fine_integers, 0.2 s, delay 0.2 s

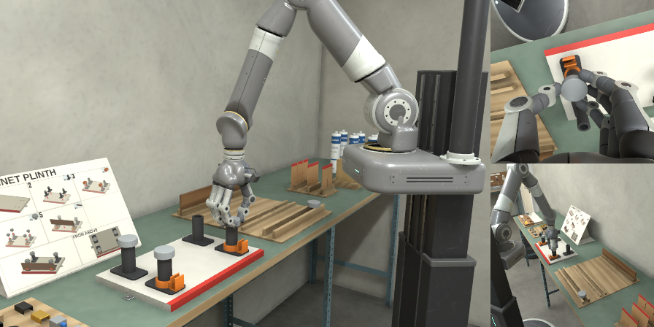R 476 -80 112, 1 2 -100, 80 60 2, 43, tips 0 -30 175, 30 19 175, 0 36 179, -30 18 175. Base. Camera 512 1193 535, -6 -98 -20, -100 5 1
47565,-7996,11197,14001,28066,350,4278,0,-3040,17527,3034,1889,17507,0,3568,17858,-3034,1848,17503,0,0,0

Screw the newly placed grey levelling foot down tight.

47681,-7803,11177,25066,18575,166,2760,0,-1540,17027,3034,1979,17524,0,1768,17458,-3034,2150,17549,0,0,0
